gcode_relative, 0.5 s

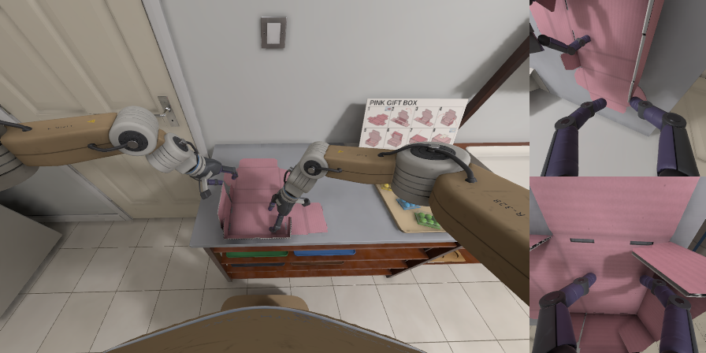R 407 -23 19, -2 34 -94, -100 -3 1, 64, tips 0 -40 146, 0 41 147. L 479 130 149, 40 -33 -85, -12 90 -41, 33, tips 0 26 145, 0 -24 146. Base. Head 0 49. Camera 95 1 605, 66 0 -75, 0 -100 0

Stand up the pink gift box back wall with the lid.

T1 G91 G1 X0.5 Y-1.1 Z-0.1 A0.0 B0.0 C0.0 S75.3
T1 M100 (thumb) 0.0 -1.0 0.1
T2 G91 G1 X35.7 Y4.6 Z-57.4 A21.0 B3.3 C-5.4 S33.8
T2 M100 (thumb) 0.0 1.8 1.1
T2 M100 (index) 0.0 -4.2 1.2
